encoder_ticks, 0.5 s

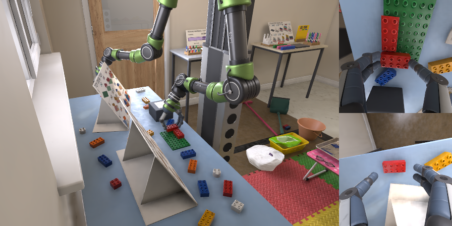R joints 57 14 71 35 -64 118, 406 -618 64, 0 1 -100, -100 8 0, 77, tips 0 -48 145, 12 47 147, -12 47 147. L joints -81 -25 107 -40 -78 -92, 181 13 42, -2 1 -100, 100 -1 -2, 58, tips 0 37 145, 12 -38 146, -12 -38 146. Torso joints 705. Base. Camera 624 928 660, -38 -80 -47, -91 42 1
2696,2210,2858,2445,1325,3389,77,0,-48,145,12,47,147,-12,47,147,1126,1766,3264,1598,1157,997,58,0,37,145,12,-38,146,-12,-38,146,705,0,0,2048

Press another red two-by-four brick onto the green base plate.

2694,2205,2863,2442,1331,3391,77,0,-48,145,12,47,147,-12,46,147,1124,1765,3264,1598,1157,999,43,0,13,139,12,-18,143,-12,-18,143,705,0,0,2048
